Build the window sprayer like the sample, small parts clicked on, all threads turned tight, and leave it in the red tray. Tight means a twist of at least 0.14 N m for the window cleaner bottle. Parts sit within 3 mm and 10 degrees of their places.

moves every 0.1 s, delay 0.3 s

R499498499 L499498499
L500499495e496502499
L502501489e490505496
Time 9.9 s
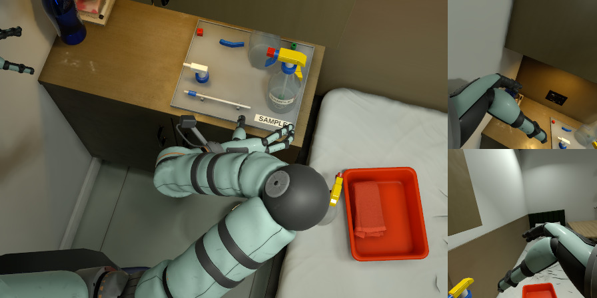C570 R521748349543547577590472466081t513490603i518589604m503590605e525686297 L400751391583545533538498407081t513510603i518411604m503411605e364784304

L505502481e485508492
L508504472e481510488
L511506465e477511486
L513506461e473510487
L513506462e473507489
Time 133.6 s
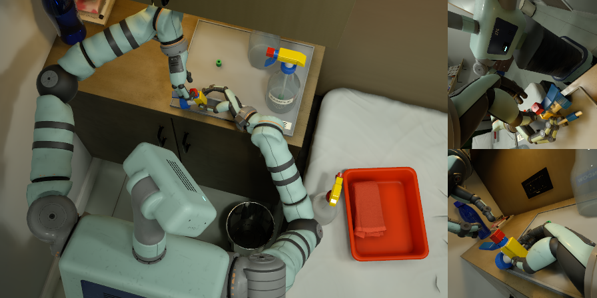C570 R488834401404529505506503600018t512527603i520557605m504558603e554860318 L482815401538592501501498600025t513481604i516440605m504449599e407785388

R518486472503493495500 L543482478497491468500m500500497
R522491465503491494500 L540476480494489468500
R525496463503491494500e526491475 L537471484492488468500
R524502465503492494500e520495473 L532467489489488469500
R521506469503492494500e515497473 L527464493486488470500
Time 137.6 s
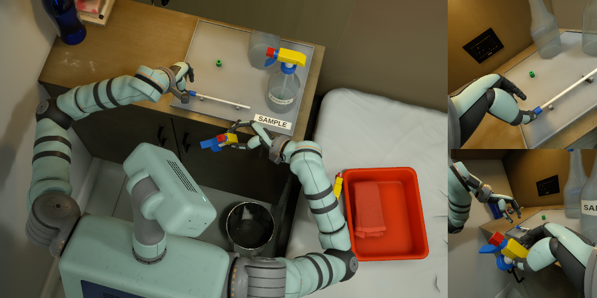C570 R507834374411545488484495599018t510527603i520557605m504559604e574854297 L479832411526596493474500403016t513480605i513441606m505463563e395823385

L502509498
L500503499
L499500499
hold
hold
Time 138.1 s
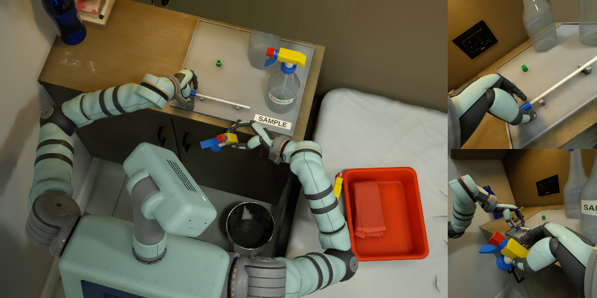C570 R507834374411545488484495599018t510527603i520557605m504559604e574854297 L481840410526596493474500403015t513480605i513442606m505463563e396829383

Lt500496500i500504500
Lt500494500i500506500
Lt500494500i500506500
Lt499494500i500506500
Lt499494500i500506500
Lt500494500i501507500
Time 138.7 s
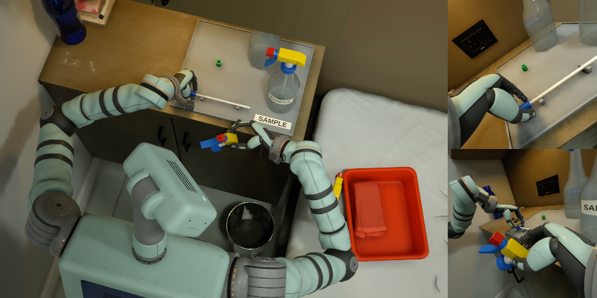C570 R507834374411545488484495599018t510527603i520557605m504559604e574854297 L481840410526596493474500403009t513476605i513446606m505463563e396829383

Lt501496498i501505498
Lt501490496i502511496m500500498
Lt502484494i503516493m500500497
Lt502482493i503516493
Li502516493m500500497
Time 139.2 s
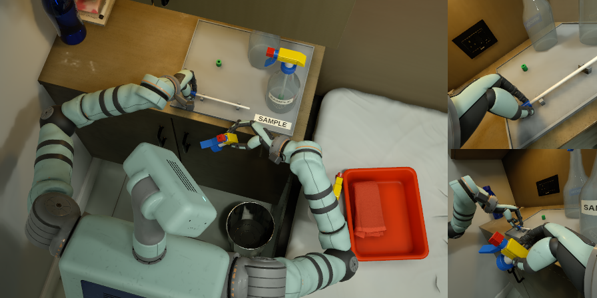C570 R507834374411545488484495599018t510527603i520557605m504559604e574854297 L481840410526596493474500403003t513472605i513451606m505463562e396829383

Li501516493m500500497
Lt502484494
Lm500500497
hold
hold
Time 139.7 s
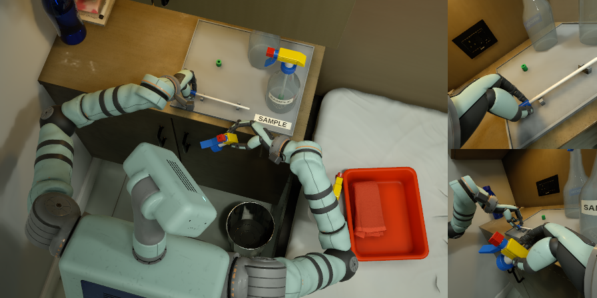C570 R507834374411545488484495599018t510527603i520557605m504559604e574854297 L481840410526596493474500403000t513470604i513452605m505463558e396829383

Lm500500498
L500494499
L500489499
L500482501501502501500m500499498
L502476502503505504500
L505472505507511508500
L508470508511516512500
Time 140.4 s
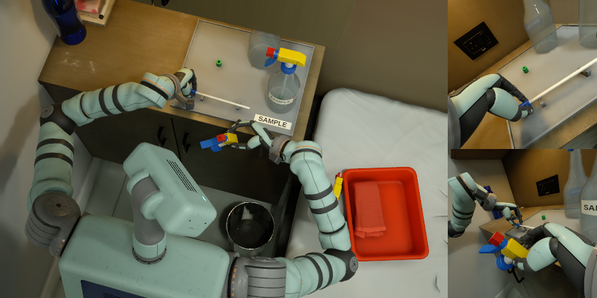C570 R507834374411545488484495599018t510527603i520557605m504559604e574854297 L482837410525596493473500404000t513470604i513452605m505463554e396828384

L510470510515519515500e522482507
L511471511517521516500
L512472510519521516500
L511473509521521516500
L510475509523519516500
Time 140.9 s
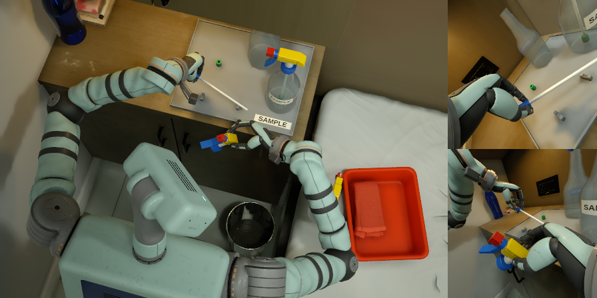C570 R507834374411545488484495599018t510527603i520557605m504559604e574854298 L485823415504600508447509416001t513470604i513452605m505462553e404816388

L510476510524518516500
L511478510525516516500
L511481509525514515500
L511483509526513516500
L511484510527511517500
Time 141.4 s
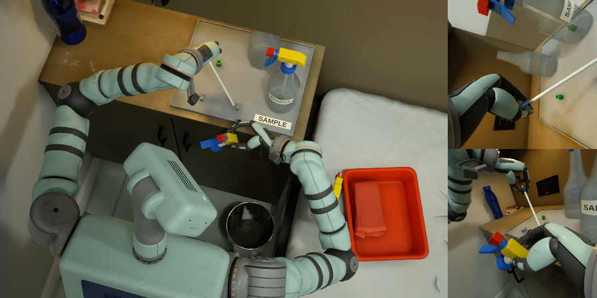C570 R507834374411545488484495599018t510527603i520557605m504559604e574854298 L491809423484585550417516447001t513470604i513452605m505462553e412808389

L511485511526509516500
L510488510523507515500
L507492507518505512500
L505494504512503508500
L502496502506501504500
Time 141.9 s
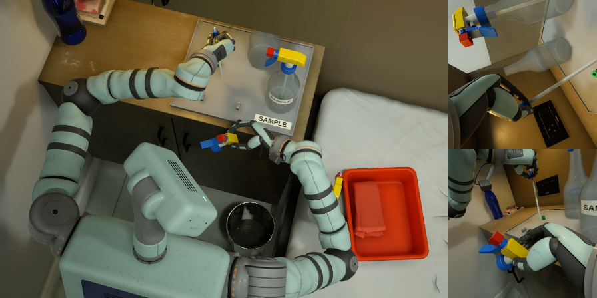C570 R508834374411545488484495599018t510527603i520557605m504559604e574854298 L498799431478544587404506472001t513470604i513452605m505462553e416804389

hold
hold
L498498499500500499500
hold
Lt503484494
hold
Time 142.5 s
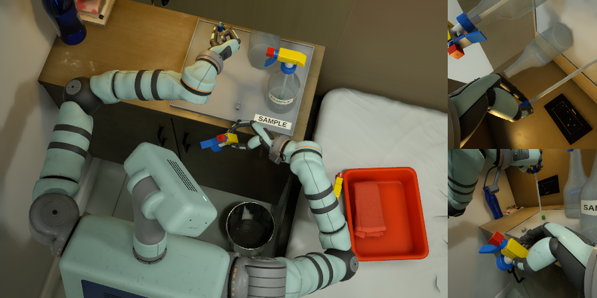C570 R508834374411545488484495599018t510527603i520557605m504559604e574854298 L500797433477527593403500476001t513470604i513452605m505462553e417802389

hold
hold
Lt502484494
hold
hold
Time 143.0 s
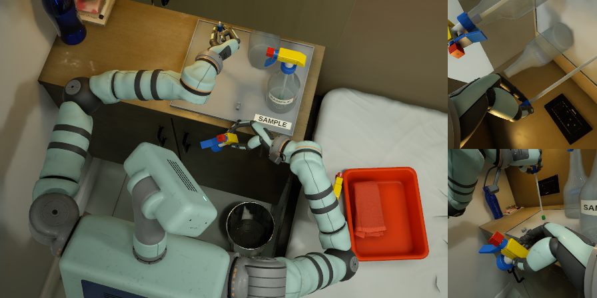C570 R508834374411545488484495599018t510527603i520557605m504559604e574854298 L500797433477528593403500476001t513470604i513452605m505462553e417802389

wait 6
L498498499
hold
hold
hold
L498500499502500500500
L497501499503500499500
L496502499503500498500
L496502500503500499500
hold
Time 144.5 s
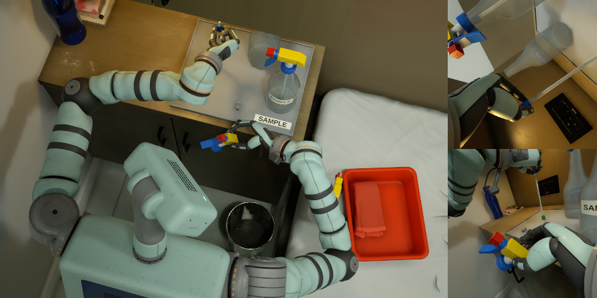C570 R508834374411545488484495599018t510527603i520557605m504559604e574854298 L499797433477526594403501476001t513470604i513452605m505462553e417802389

L498499499
hold
hold
L499500499
L500502499501500500500
L500502499
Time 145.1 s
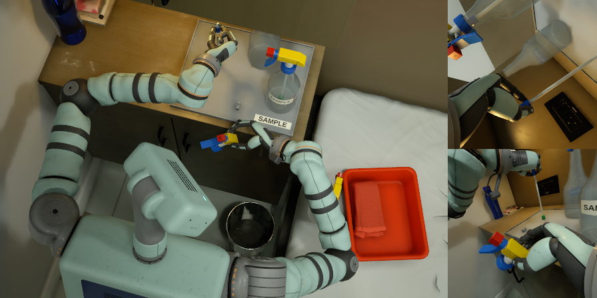C570 R508834374411545488484495599018t510527603i520557605m504559604e574854298 L498798433478523595403503476001t513470604i513452605m505462553e415804389

L499502499
L499501499
L499501499
L499501499
L499502498
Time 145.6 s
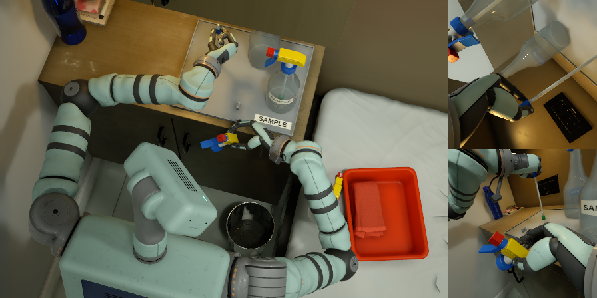C570 R508834374411545488484495599018t510527603i520557605m504559604e574854298 L499800433477523595403503476001t513470604i513452605m505462553e415805389

L499503499
L499504500
hold
hold
L499503501
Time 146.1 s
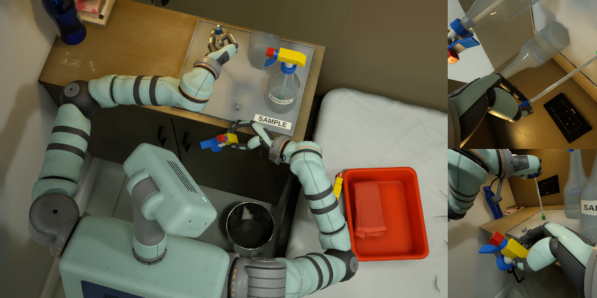C570 R507834374411545488484495599018t510527603i520557605m504559604e574854298 L499801433478522595403503476001t512470604i513451605m505462553e415806389

hold
hold
hold
hold
hold
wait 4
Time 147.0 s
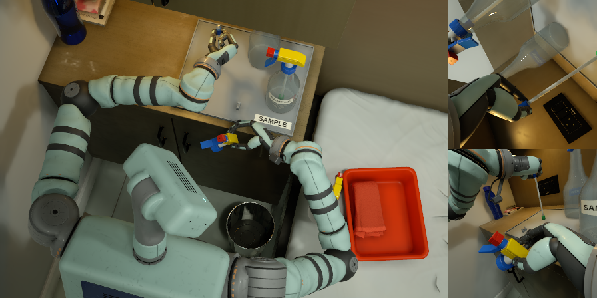C570 R507834374411545488484495599018t510527603i520557605m504559604e574855298 L499801433478522595403503476000t511470604i513451605m505462553e415806389

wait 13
L499497500
L499492500
L499488500
L498487498e500491500
L498491498
hold
hold
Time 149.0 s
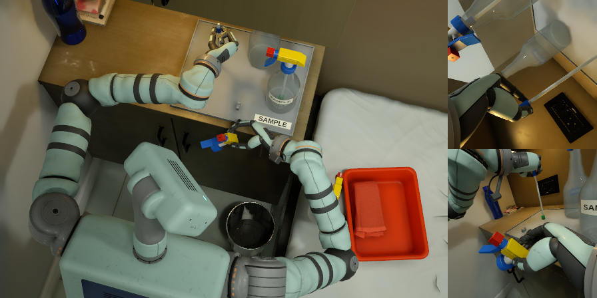C570 R508834374411545488484495599018t510527603i520557605m504559604e574855298 L499799433478523595403503476001t513470604i513451605m505462553e415805389

hold
L499498499
hold
L499501498
L498507499499500500500
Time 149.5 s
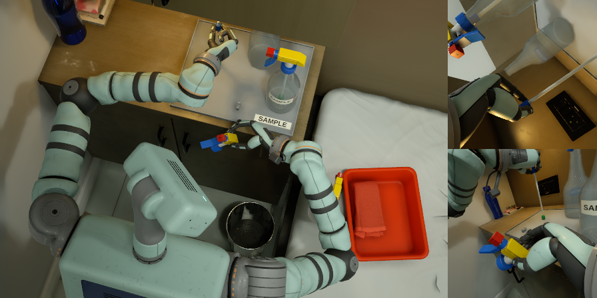C570 R508834374411545488484495599018t510527603i520557605m504559604e574854298 L499797433477523595403503476001t513470604i513451605m505462553e415803389

L498509500
L499506500
L499502499
L499501499
hold
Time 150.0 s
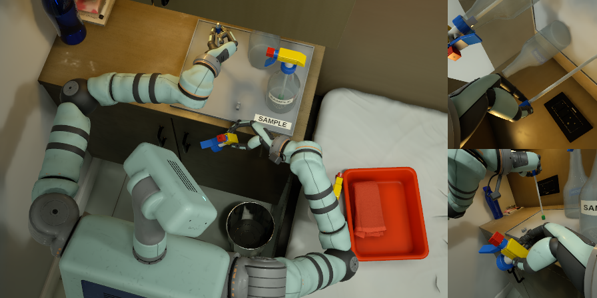C570 R508834374411545488484495599018t510527603i520557605m504559604e574854298 L499799433477523595403502476001t513470604i513451605m505462553e415804389

L499501499
L499502498
L499502499
hold
L498500499
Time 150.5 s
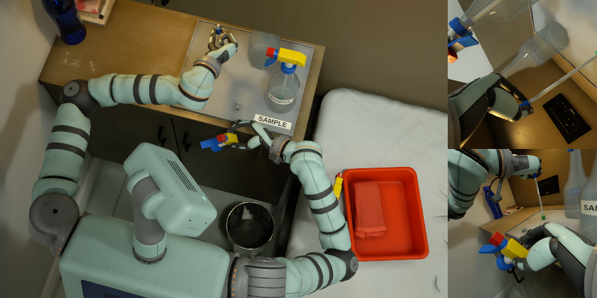C570 R508834374411545488484495599018t510527603i520557605m504559604e574854298 L499801433477523595403503476001t513470604i513451605m505462553e415805389

hold
hold
hold
R501490498501499498500 L499498495500501499500
R503480496501498495500 L499498489500503499500
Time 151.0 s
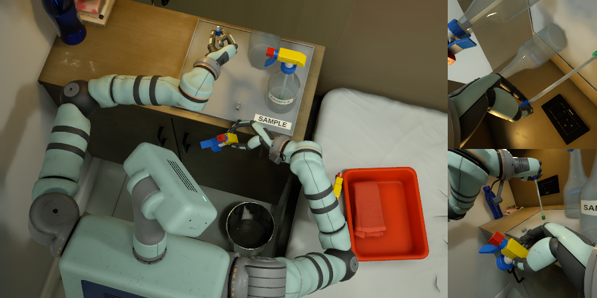C570 R508834374411545488484495599018t510527603i520557605m504559604e574854298 L499802433477523595403503476001t513470604i513451605m505462553e415806389

R505468495501496492500 L497498482501505500500
R507458494502495490500 L496498477501506500500
R509450493503495488500e521453522 L496498473500506500500
R510447493503496486500e518448522 L495499472500505500500e493501500
R511446495503497485500e515443519 L495499472500505500500
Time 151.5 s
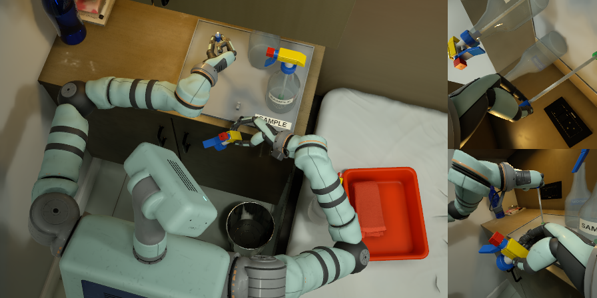C570 R510824373417553485480495598018t510527603i520557605m504559604e580846301 L498802427483523596402503482001t513470604i513451605m505462553e413807389

R511445497504498485500e510441517 L496498472500504500500
R509445499505500484500e504441517 L496498471500503500500
R506446503505501482500e497441520 L497498472500503500500
R500449511505503480500e488442526 L497499473499503500500
R494454518506506478500e479443530 L497499476500503500500
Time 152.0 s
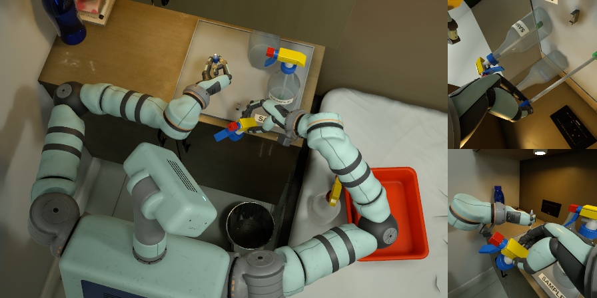C570 R517796370436575485473495596018t510527603i520557605m504559604e590815312 L497802412492523597400503491001t513470604i513451605m505462553e410808389

R485463526506508477500e470447534 L498498481500502500500
R477475534505510477500e462457538 L498498487500502500500
R471488538504511479500e457469539 L498499493
R467500537504510482500
R471508531503508486500
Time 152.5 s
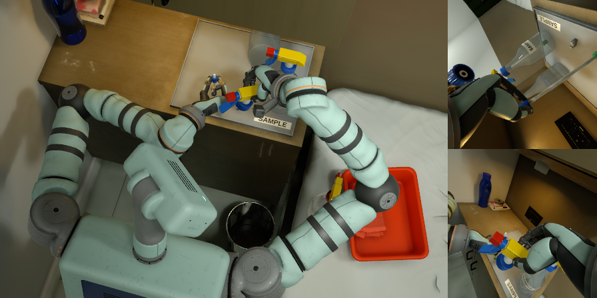C570 R516773381470595497481497598018t510527603i520557605m504559604e582783325 L496802400497523597400503497001t513470604i513451605m505462553e413810389

R478512523502506491500 L500498499
R486512513502503495500
R493510505
hold
hold
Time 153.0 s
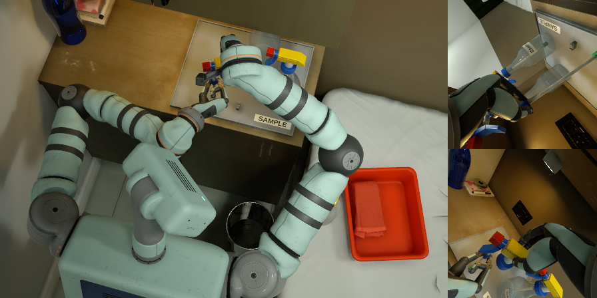C570 R503776398497600503495497600018t510527603i520557605m504559604e562771341 L496802399498523597400503497001t513470604i513451605m505462553e413810389

R499499498500500500500
hold
hold
R496498499 L500499499
R493498498 L500500499
R490499497501500501500
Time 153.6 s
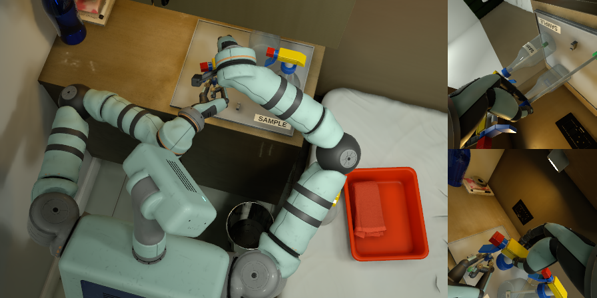C570 R502778399498600504495496600018t510527603i520557605m504559604e560772342 L496802399498523597400503497001t513470604i513451605m505462553e413810389

R488499497
R488499497501500501500
R490500498
R494503498500500501500
R497505498
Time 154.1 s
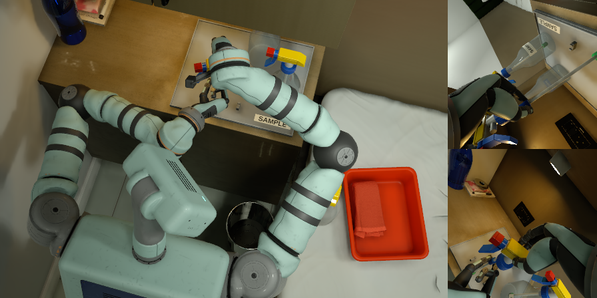C570 R498778398497600505495495600018t510527603i520557605m504559604e559771343 L496802399498523597400503497001t513470604i513451605m505462553e413810389

R499505499
R500505499
R500504499
R500503499
R499502499
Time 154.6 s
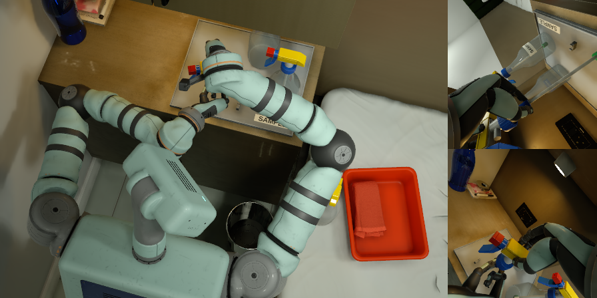C570 R496781398496600505496495600018t510527603i520557605m504559604e558772344 L496802399498523597400503497001t513470604i513451605m505462553e413810389

R499503499
hold
hold
R500499500
R500496500
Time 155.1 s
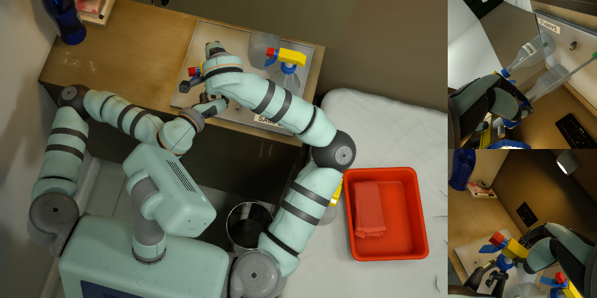C570 R495782398496600506495494600018t510527603i520557605m504558603e559774344 L496802399498523597400503497001t513470604i514451605m505462553e412810389

hold
R499497499 L499498498
R499499499
R499501499
R500502499
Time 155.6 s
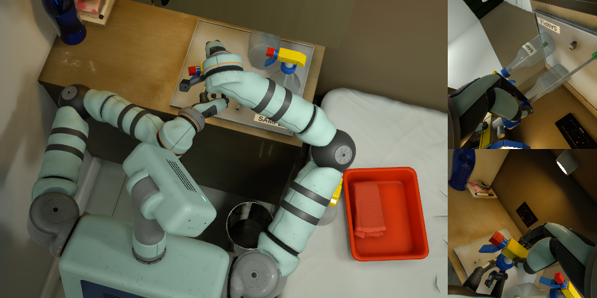C570 R496782398496600505495495600018t510527603i520557605m504558603e558773344 L496802399498523597400503497001t513470604i514451605m505462553e413810389

R500502499
hold
hold
hold
R499500499 L500501499
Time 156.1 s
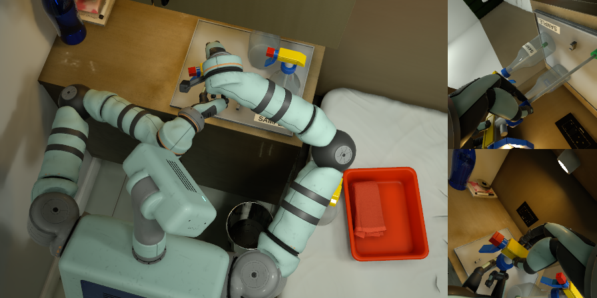C570 R496783398496600505495495600018t510527603i520557605m504558603e559774344 L496802399498523597400503497001t513470604i514451605m505462553e412810389

R499502499 L500503499
R500504499e500510504
R500506499
R500507500 L500501499
R500508500
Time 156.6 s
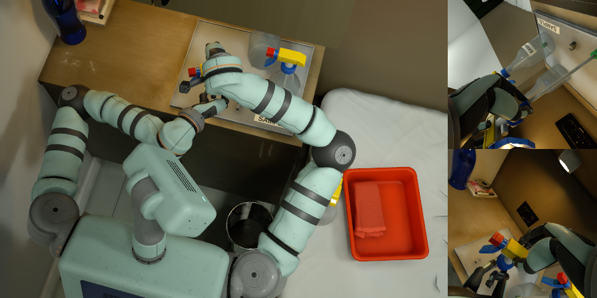C570 R495784398496600505496495600018t510527603i520557605m504558603e559774344 L496803399498522597400503497001t512470604i513451605m505462553e412811388

R500509500
R500509501
hold
hold
R500508501
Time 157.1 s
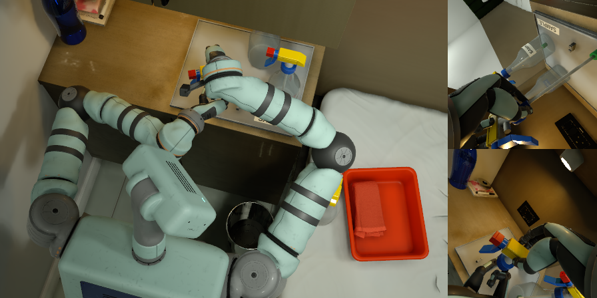C570 R495786398496600506496494600018t510527603i520557605m504558603e559777345 L496803398498522597400503497001t512470604i513451605m505462553e413812389

hold
hold
R500509501
R500511501
R500512501
R500513501
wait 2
R500510502
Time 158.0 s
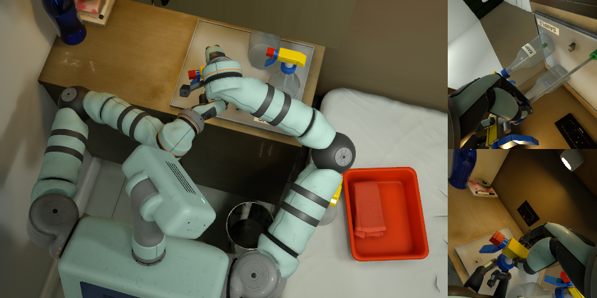C570 R495786398496600506496493600018t510527603i519556605m504558603e559777345 L496803398498522597400503497001t512470604i513451605m505462553e412812389

R500507502
R500502501 L500500501
R500497500
R500495500
R500494499
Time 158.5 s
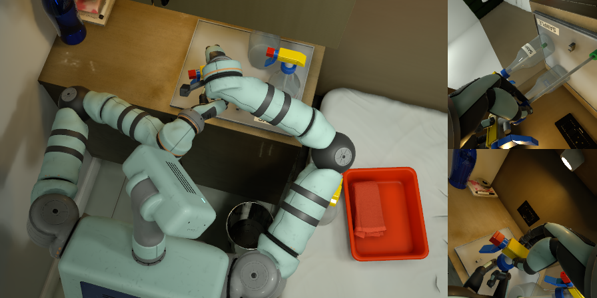C570 R495786398496600506496494600018t510527603i519556605m504558603e559777345 L496803399498523597400503497001t512470604i513451605m505462553e412812389

R499494498
hold
hold
hold
hold
